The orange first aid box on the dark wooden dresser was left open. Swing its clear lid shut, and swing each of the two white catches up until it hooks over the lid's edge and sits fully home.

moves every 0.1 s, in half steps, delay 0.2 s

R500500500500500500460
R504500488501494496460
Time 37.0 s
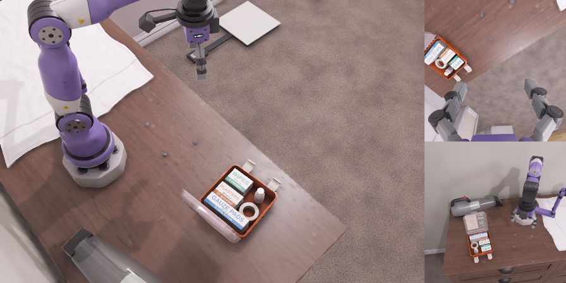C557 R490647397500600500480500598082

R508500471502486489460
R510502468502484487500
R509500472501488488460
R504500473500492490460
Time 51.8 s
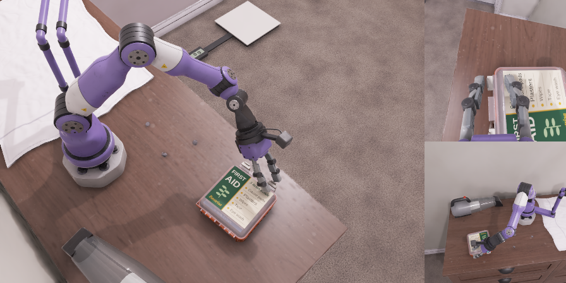C557 R532699354539575446436480426033

hold
hold
R498522499506498502507
R498524499
R498526499
R498528499506498502490
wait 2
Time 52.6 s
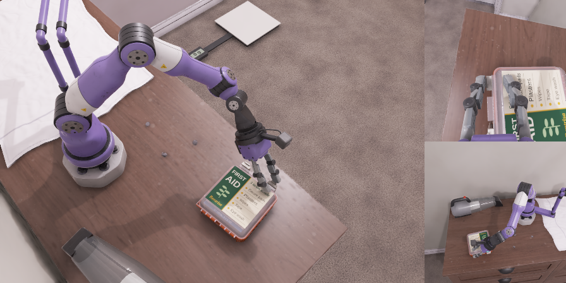C557 R531699354539575446435480426030

hold
hold
hold
hold
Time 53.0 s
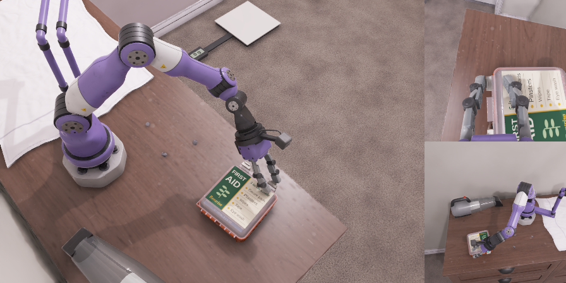C557 R531699354539575446436481426031

hold
R497526498
hold
hold
hold
R497530498
R497532498
R497534498
hold
R497536498
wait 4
R495536497
hold
hold
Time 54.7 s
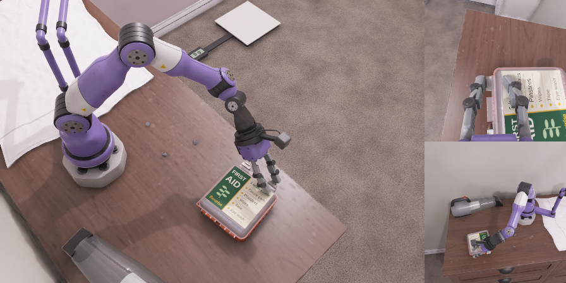C557 R531699354540574446436481426031

R497536501507498505490
R499536502507498505490
R499536502507498505490
R499536502508498503490
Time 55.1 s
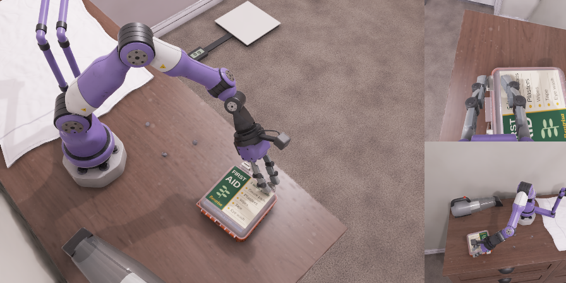C557 R531699353540574445435480426026

hold
hold
hold
R499524502507498505510
R499514502507498505504
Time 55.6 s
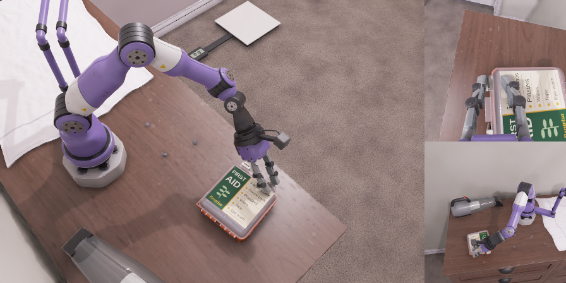C557 R531699353540574445435480426025

R498498499
R499486502502500501500
R493480507
R481482516500500500500
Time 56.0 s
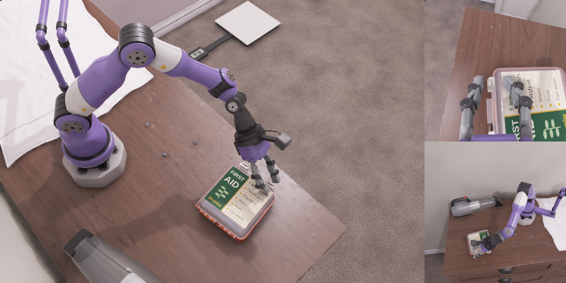C557 R531700353539575447437480425036

R470488530
R460494540
R455500544
R455506544
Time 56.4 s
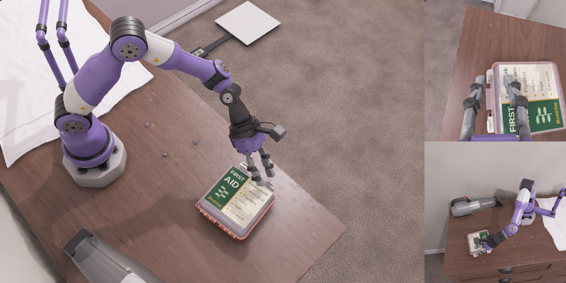C557 R527696357539575446437480426030

R466512532
R478516519
R490518508
R497520501
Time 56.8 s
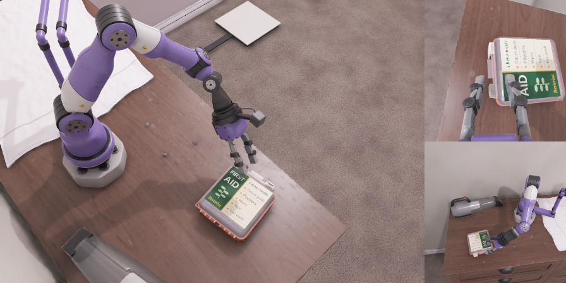C557 R518697366539575446437480425031

R498520499
R497524498501500503483
R497526498
R497526498
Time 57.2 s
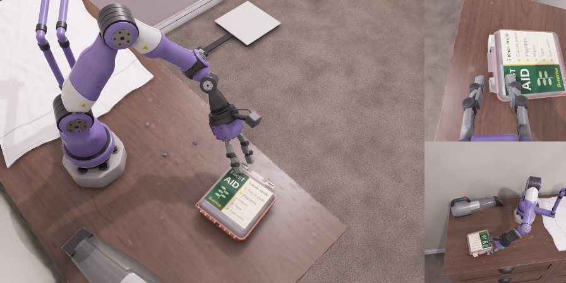C557 R517699367539574446436479426032

R494526498
R494526498506498502500
R497528501
R498528499
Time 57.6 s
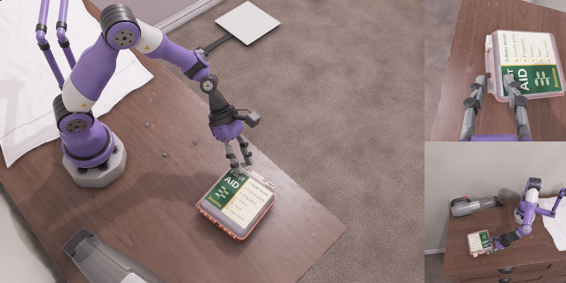C557 R516699366538573443436477427026

hold
hold
R498520499508500503510
R498512499508500503508
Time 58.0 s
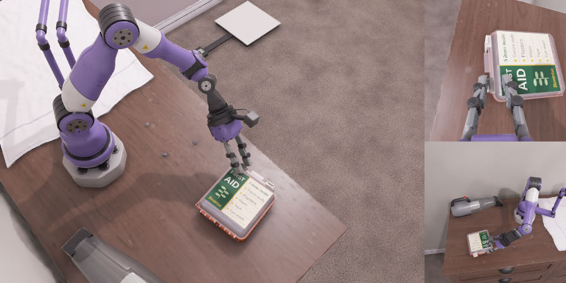C557 R516699366539573443436477427022

R498502499
R499490502506500502540
R498470506502496497540
R496452512500492493540
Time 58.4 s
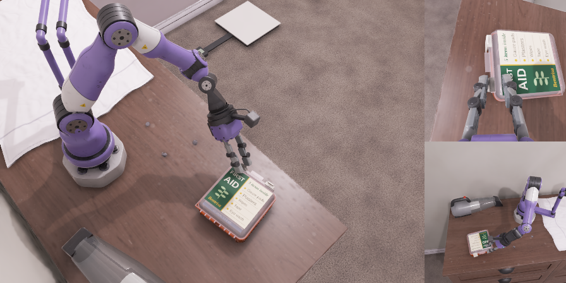C557 R516699366538574445436478426025

R491438523500488490540
R490428532498484489540
R487430533496486488540
R487440530498488489528
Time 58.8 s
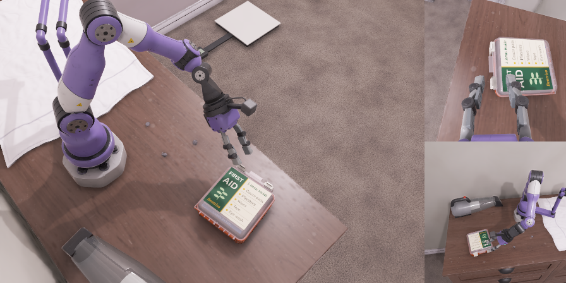C557 R515689369545572448440481422036

R491458523498490492500
R495474514498494496500
hold
R499498502
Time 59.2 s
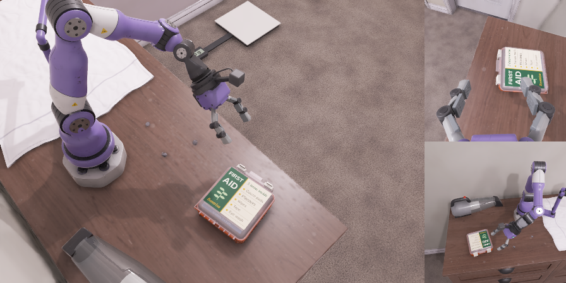C557 R512676375556568451446484417073

hold
hold
hold
hold
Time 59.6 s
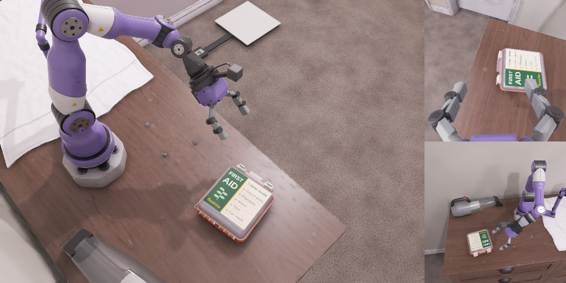C557 R512675376556567451447484417082

hold
hold
hold
hold
